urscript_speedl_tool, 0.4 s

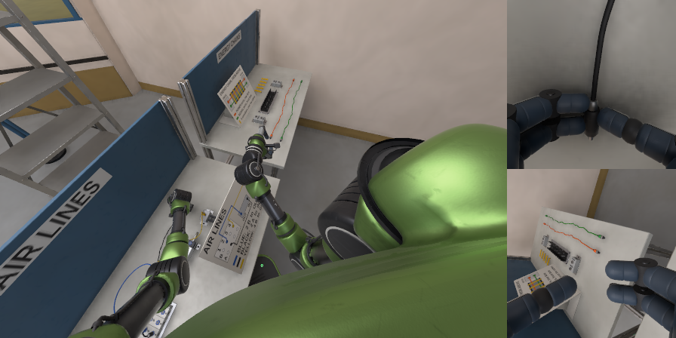R 66 549 500, 42 57 70, 17 71 -68, 24, tips 0 -21 129, 12 20 130, -12 20 131. L -398 950 353, 1 100 7, -96 -1 28, 7, tips 0 13 127, 12 -10 129, -12 -11 130. Base. Camera 949, 0 84 55, 100 0 0

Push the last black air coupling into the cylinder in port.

speedl(in_tool([-0.001, 0.000, 0.001, 0.00, 0.00, 0.00]), a=5) # right
rq_move(206) # right
set_thumb([0.000, 0.000, 0.000]) # right
set_index([0.000, 0.000, 0.000]) # right
set_middle([0.000, 0.000, 0.000]) # right
speedl(in_tool([0.053, 0.016, -0.121, -0.23, 0.01, 0.16]), a=5) # left
rq_move(255) # left
set_thumb([0.000, 0.000, 0.000]) # left
set_index([0.000, 0.000, 0.000]) # left
set_middle([0.000, 0.000, 0.000]) # left
set_base([0.000, 0.000, 0.000])
